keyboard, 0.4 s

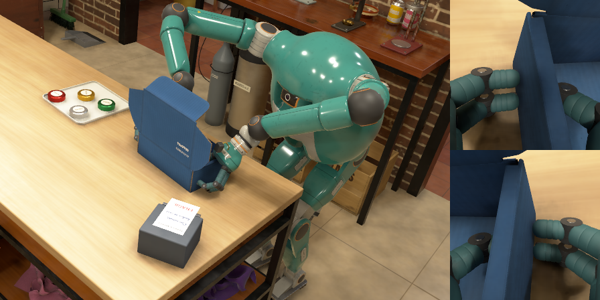R -106 903 1354, -37 68 -64, -79 13 60, 12, tips 0 -15 129, 12 14 130, -12 14 130. L 58 897 1200, -65 69 -32, -57 -17 80, 6, tips 0 11 128, 12 -12 131, -12 -12 130. Base. Camera 1716, 8 54 84, 99 -15 0

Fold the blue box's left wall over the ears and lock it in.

L> a1 f5 s3 k2 x6
